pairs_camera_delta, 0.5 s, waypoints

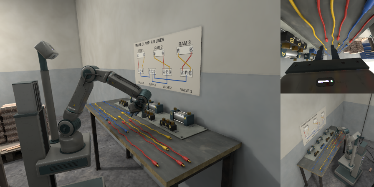R -46 145 1097, -31 57 76, -88 13 -46, 23. Base. Camera 429, -4 -98 -20

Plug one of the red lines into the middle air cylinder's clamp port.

position x=-24 y=+30 z=+62 rotation rx=-0.2 ry=-0.5 rz=-0.5 | base forward=+0 left=+0 turn_left=+0.0
